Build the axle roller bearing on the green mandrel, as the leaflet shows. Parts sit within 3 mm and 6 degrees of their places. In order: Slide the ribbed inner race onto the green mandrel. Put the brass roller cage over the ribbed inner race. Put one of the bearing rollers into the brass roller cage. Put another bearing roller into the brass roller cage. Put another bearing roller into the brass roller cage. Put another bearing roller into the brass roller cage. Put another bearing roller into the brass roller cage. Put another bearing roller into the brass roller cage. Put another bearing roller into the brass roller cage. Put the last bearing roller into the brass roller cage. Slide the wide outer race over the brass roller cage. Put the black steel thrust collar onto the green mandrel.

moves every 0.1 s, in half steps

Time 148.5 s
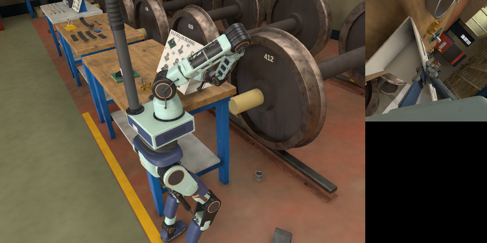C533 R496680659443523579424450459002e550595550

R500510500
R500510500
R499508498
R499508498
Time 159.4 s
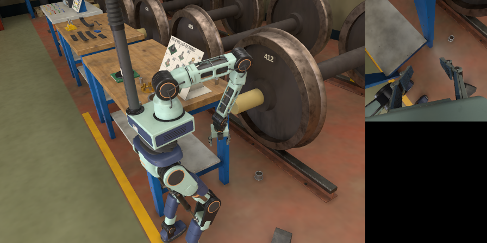C533 R534777616501591542600499501086e557629576

R499502498
hold
hold
hold
B505500500
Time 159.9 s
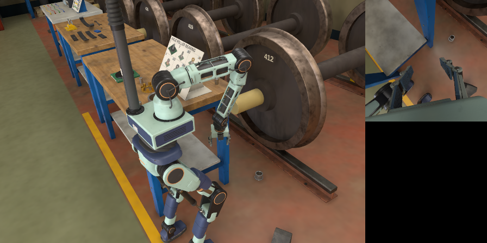C533 R534777616500591542600499501086e558630575

B514499500
B524498500
B532498500
B540498500
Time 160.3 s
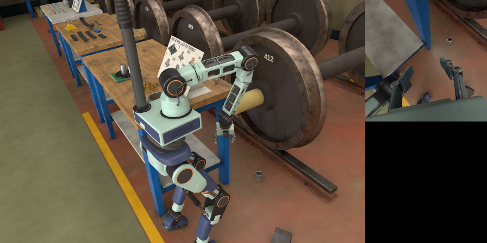C533 R544777622500591542600499501086e566630580

B548497499
B555496499
B561496500
B564496500
